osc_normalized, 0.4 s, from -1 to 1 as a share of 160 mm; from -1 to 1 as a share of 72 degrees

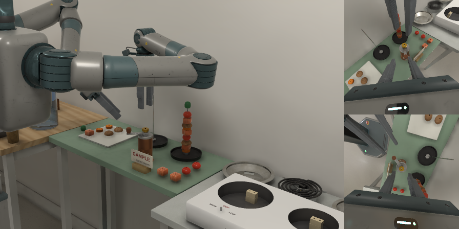R 525 -156 242, 0 0 -100, 99 10 0, 44. L 453 -70 201, 51 -43 -74, -65 -76 0, 44. Camera -659 -1256 746, 73 60 -32, 64 -77 2

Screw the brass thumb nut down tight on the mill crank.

done
